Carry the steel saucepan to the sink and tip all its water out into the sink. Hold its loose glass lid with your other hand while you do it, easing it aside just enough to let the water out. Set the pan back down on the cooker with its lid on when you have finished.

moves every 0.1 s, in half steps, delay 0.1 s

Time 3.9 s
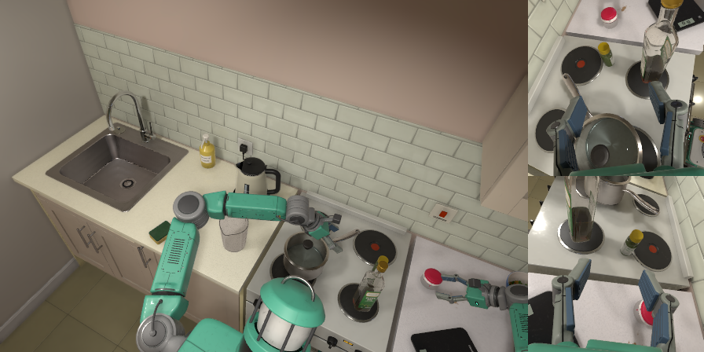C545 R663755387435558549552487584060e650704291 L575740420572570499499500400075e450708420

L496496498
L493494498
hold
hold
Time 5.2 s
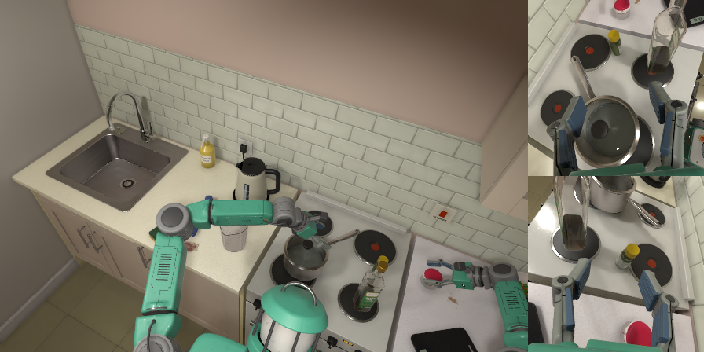C545 R654755402429559539539487591060e655704305 L562739423571569510513500401075e440708405

B490466572
B489465576
B489464578
B489464577
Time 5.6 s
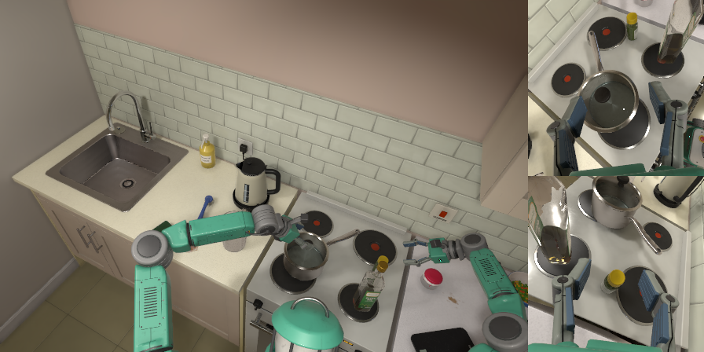C545 R639755421422559523519487597060e660704327 L544739421568569525535500406075e428708378

B490464575
B490466571
B491469566
B492472559
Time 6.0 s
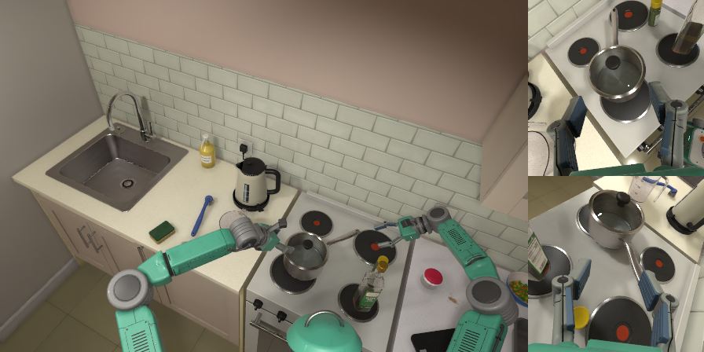C545 R618755437419559504496487599060e660704351 L526739416560569540555500417075e423708347

B492476551
B493481542
B495486531
L495496496 B497491519
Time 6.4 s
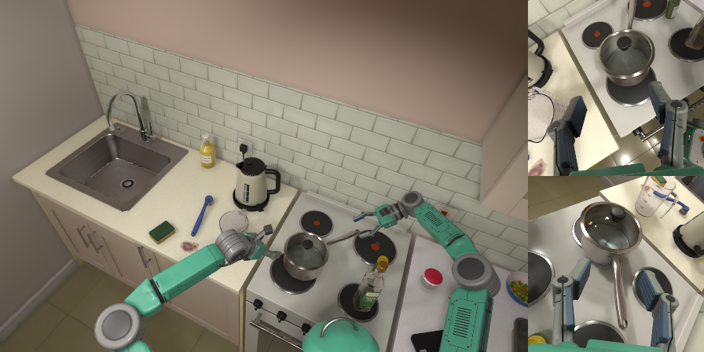C545 R602755446420559491480487597060e656704368 L514739411553570549568500426075e423708326

B499496508
hold
hold
hold
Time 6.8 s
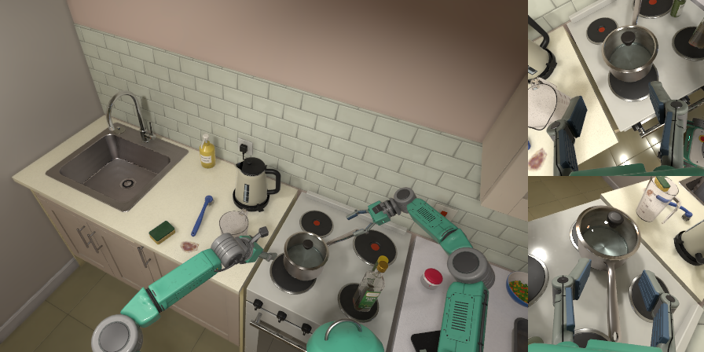C545 R597755448420559489477487596060e655703371 L511739409551570550570500429075e423708321

hold
hold
hold
hold
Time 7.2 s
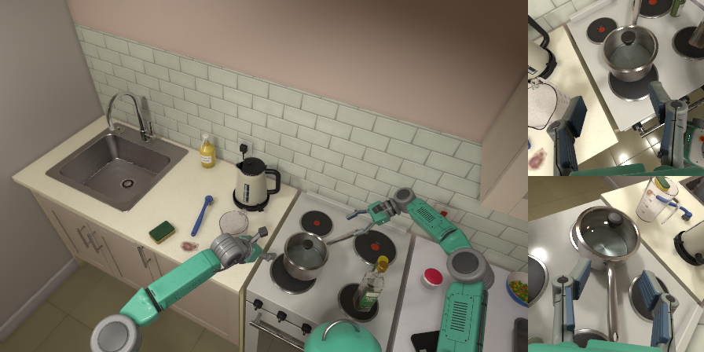C545 R597755448420559489477487596060e656704371 L511739409551569550570500429075e423708321

hold
hold
R500496497 L510498503
R502498499 L523498510
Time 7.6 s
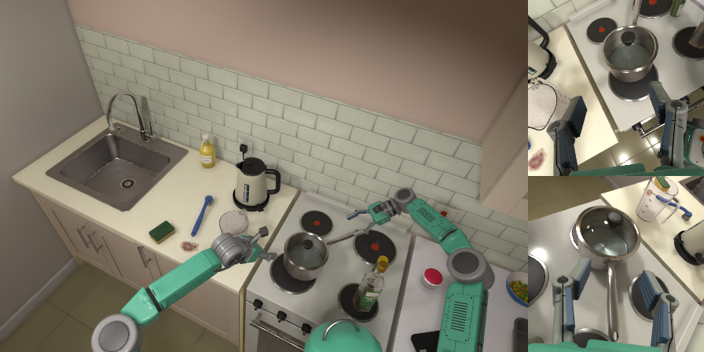C545 R598755448420559489477487596060e656704371 L512739409551570550570500429075e424708321

R505502504 L544500521
R508504507 L562500531
R506508508 L571506536
R505512506 L572510538
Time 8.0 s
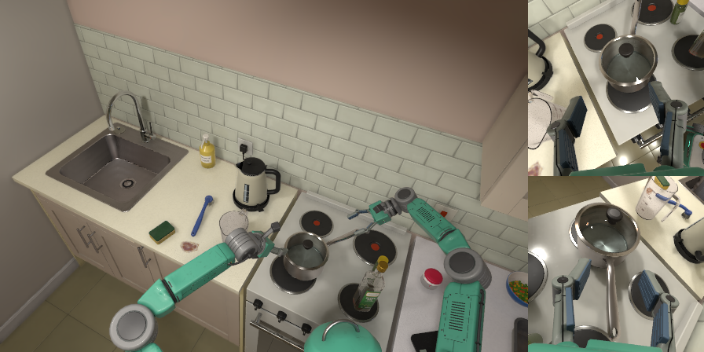C545 R599757449420559489477487596060e655705372 L523740415551570550570500429075e432707327

R504518505 L571516536
R502522506 L567522534
R500534503500498500500 L563532532502498499500
R496542501 L557540532
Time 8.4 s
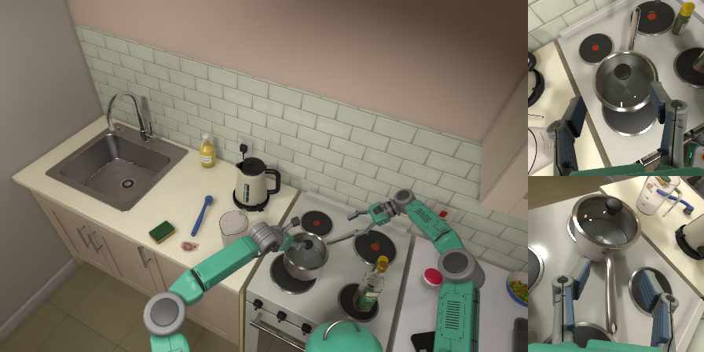C545 R600762452420559489477487596060e653709374 L539745424551570550570500429075e448709336

R492548499 L544548524
R490546497 L529548515
R491534495502500499500 L513536507
R491518495 L504522502
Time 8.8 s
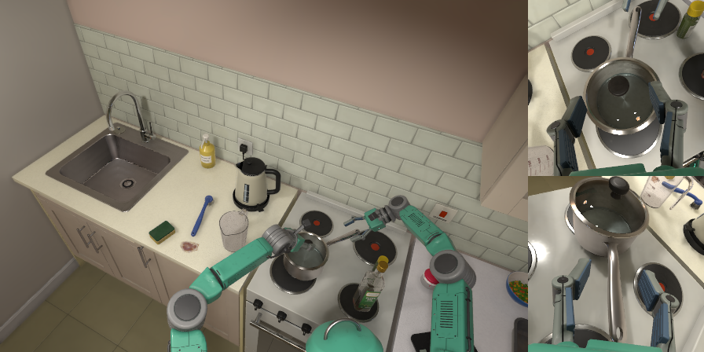C545 R599773453420559488476488596060e650716377 L548756430551570550571500429075e459715341

R495506494 L500508497
R498498494
hold
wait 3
R497492492 L498496494
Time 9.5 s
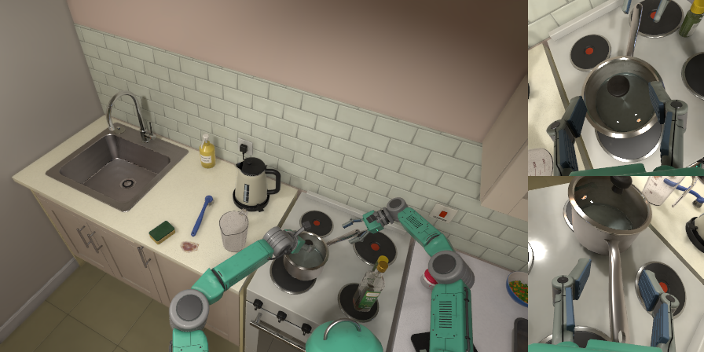C545 R598775452420559488476487596060e650717377 L548758430551569551571500429075e460717341

R495492491
R498492491
hold
hold
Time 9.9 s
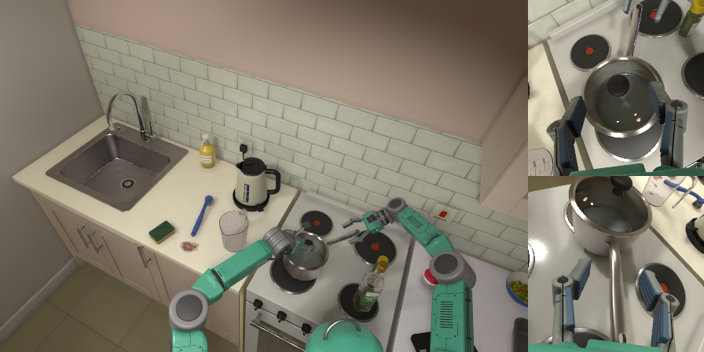C545 R598774452420559488476487596060e650716377 L548758430551569551571500429075e460717341

hold
R492508496 L502508499
R486520495 L506520505
R476532496 L513534510
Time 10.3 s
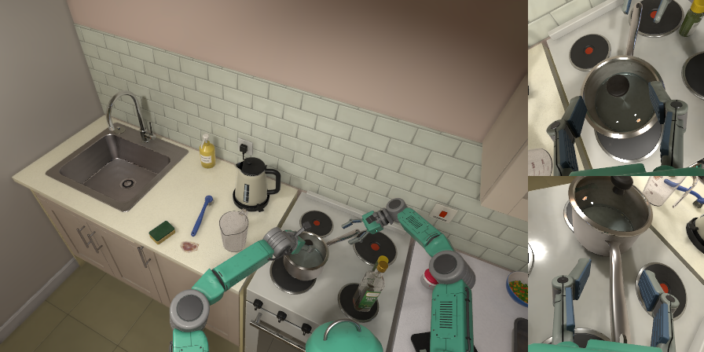C545 R597776452420559488476487596060e650716377 L549759430551569551571500429075e461717341

R471538495500500500490 L518540517501498502490
R465538491 L522542519
R463532491501498502484 L520536520502500499483
R465526491 L517530515
